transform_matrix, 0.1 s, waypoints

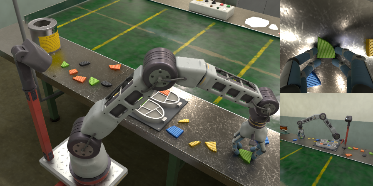R 674 -517 14, 0 0 -100, -26 97 0, 43, tips 18 -30 146, 18 29 146, -18 23 145, -18 -23 145. Camera -170 -614 879, 63 46 -62, 60 -80 2
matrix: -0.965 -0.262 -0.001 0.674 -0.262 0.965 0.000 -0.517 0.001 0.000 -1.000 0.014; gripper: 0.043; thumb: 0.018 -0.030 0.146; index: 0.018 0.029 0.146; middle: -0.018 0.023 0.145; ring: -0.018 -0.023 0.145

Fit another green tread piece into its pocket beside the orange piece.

matrix: -0.968 -0.253 -0.002 0.674 -0.253 0.968 0.002 -0.517 0.001 0.003 -1.000 0.024; gripper: 0.028; thumb: 0.018 -0.024 0.145; index: 0.018 0.021 0.145; middle: -0.018 0.020 0.145; ring: -0.018 -0.020 0.145
